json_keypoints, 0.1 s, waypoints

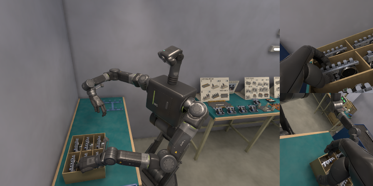R 346 -331 1018, 1 8 -100, -11 99 8, 64, tips 15 8 124, 23 86 125, 7 87 126, -10 40 66, -22 39 60. L 580 -103 872, 11 -41 -90, -88 38 -28, 17, tips 15 -31 124, 24 -61 125, 6 -65 126, -10 -42 56, -22 -42 51. Base. Camera 711 455 1686, -60 -63 -50, -75 66 8
{"right": {"points": [344.7, -340.5, 1137.6, 350.5, -372.1, 1014.7, 341.4, -289.3, 1021.4], "thumb": [14.6, 7.9, 124.5], "index": [23.4, 86.2, 125.1], "middle": [6.5, 86.7, 125.6], "ring": [-9.8, 40.1, 65.8], "little": [-21.6, 38.8, 59.7]}, "left": {"points": [567.3, -53.3, 980.7, 563.7, -95.8, 867.0, 596.3, -109.8, 877.2], "thumb": [15.0, -30.7, 124.0], "index": [23.8, -60.5, 125.4], "middle": [6.1, -64.7, 125.6], "ring": [-10.0, -42.5, 56.1], "little": [-21.9, -41.9, 50.8]}, "base": [0.0, 0.0, 0.000]}

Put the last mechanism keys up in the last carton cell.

{"right": {"points": [343.4, -340.3, 1137.8, 349.7, -372.0, 1014.9, 340.3, -289.2, 1021.5], "index": [23.4, 85.6, 125.5], "middle": [6.5, 86.1, 125.6], "ring": [-9.9, 40.9, 65.1], "little": [-20.6, 39.0, 59.4]}, "left": {"points": [567.5, -54.0, 989.0, 563.4, -95.4, 874.9, 596.4, -110.1, 885.3], "thumb": [15.0, -30.5, 123.9], "index": [23.8, -61.5, 125.4], "middle": [6.1, -64.5, 125.6], "ring": [-10.0, -41.5, 57.1], "little": [-21.9, -40.9, 51.8]}, "base": [0.0, -0.1, 0.000]}
